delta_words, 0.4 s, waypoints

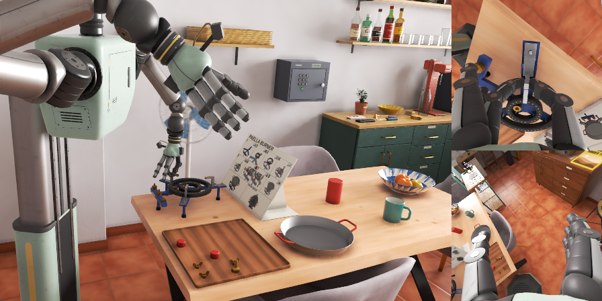R 31 148 761, 80 60 1, -13 19 -97, 126, tips 0 -75 145, 23 74 147, 0 74 147, -23 74 147. L -205 674 1792, -5 100 -7, 57 8 81, 1, tips 0 11 144, 23 -87 142, 0 -8 146, -23 -78 145. Base. Camera 789, 2 29 96, 100 -6 0

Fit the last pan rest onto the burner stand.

R right 0 tipaway 0 L up 1 near 1 open 3t500502500i500500500m500499499r500499500 B500500500
